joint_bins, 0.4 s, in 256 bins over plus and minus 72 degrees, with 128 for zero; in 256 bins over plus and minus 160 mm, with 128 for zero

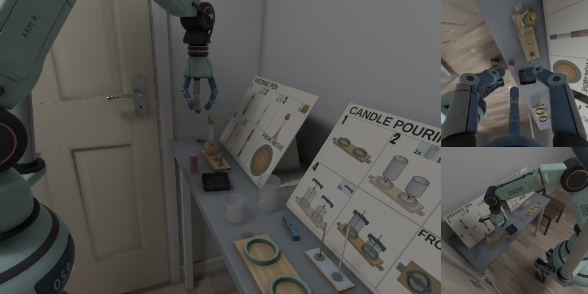R joints -49 20 89 -8 64 89, 334 383 1027, 0 1 -100, 80 -61 -1, 39, tips 0 -27 147, 24 14 147, -24 13 146. Torso joints 235. Base. Camera 336 -452 1230, 7 92 -38, 100 -7 1

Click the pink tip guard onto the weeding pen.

132 127 152 126 104 94 69 128 128 128 128 128 128 128 128 128 128 128 128 128
